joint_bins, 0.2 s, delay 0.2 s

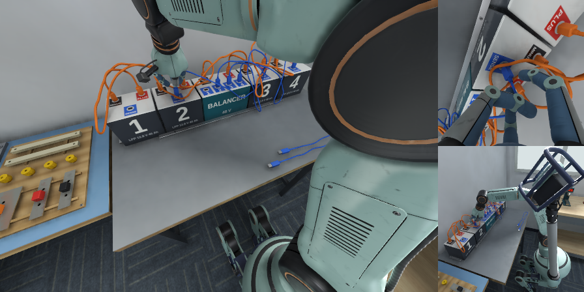R joints -19 3 80 -14 60 23, 562 131 176, 43 0 -90, 90 -1 43, 32, tips 0 28 102, 20 11 147, -19 10 147. Torso joints 34. Base. Camera 87 180 448, 54 -24 -81, -41 -91 0

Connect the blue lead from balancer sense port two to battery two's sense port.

128 128 128 128 128 128 55 128 128 128 125 126 128 132 126 128 128 128 128 128
